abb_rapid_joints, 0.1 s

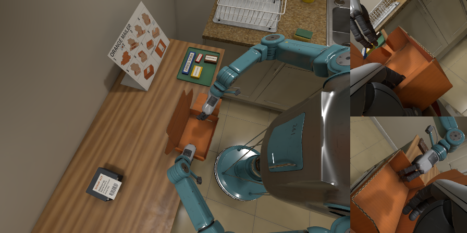R joints 54 44 -64 112 64 -54 -25, 452 -99 998, 28 0 -96, 18 98 5, 37, tips 15 21 124, 21 73 125, 4 73 126. L joints 56 35 -68 83 91 -62 -56, 459 112 924, 0 0 -100, 2 100 0, 6, tips 17 -37 123, 27 -58 124, 5 -59 123. Torso joints 406. Base. Camera 434 241 1762, 18 -34 -92, -95 -31 -7
T_ROB_R: MoveAbsJ [53.9,44.1,-64.2,112.0,63.5,-53.7,-24.7], vmax, fine, tool0;
T_ROB_R: g_MoveTo 36.6;
T_ROB_R: Set_thumb [14.6,21.2,124.1];
T_ROB_R: Set_index [21.4,72.7,125.2];
T_ROB_R: Set_middle [4.0,72.9,125.6];
T_ROB_L: MoveAbsJ [56.5,34.7,-68.2,83.1,90.6,-61.8,-55.9], vmax, fine, tool0;
T_ROB_L: g_MoveTo 6.4;
T_ROB_L: Set_thumb [16.8,-37.0,123.3];
T_ROB_L: Set_index [26.7,-57.6,124.1];
T_ROB_L: Set_middle [4.9,-59.1,123.2];
Set_torso [405.6];
Set_base [0.0,0.0,0.0];

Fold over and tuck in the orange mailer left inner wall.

T_ROB_R: MoveAbsJ [54.2,44.1,-64.2,112.3,63.5,-54.2,-24.7], vmax, fine, tool0;
T_ROB_R: g_MoveTo 37.9;
T_ROB_R: Set_thumb [14.7,20.0,124.1];
T_ROB_R: Set_index [21.4,73.5,125.1];
T_ROB_R: Set_middle [4.0,73.6,125.5];
T_ROB_L: MoveAbsJ [56.3,34.8,-68.1,83.3,90.6,-61.8,-56.1], vmax, fine, tool0;
T_ROB_L: g_MoveTo 9.0;
T_ROB_L: Set_thumb [16.8,-35.5,123.3];
T_ROB_L: Set_index [26.6,-59.5,124.1];
T_ROB_L: Set_middle [4.9,-61.0,123.2];
Set_base [-0.1,-0.1,0.0];
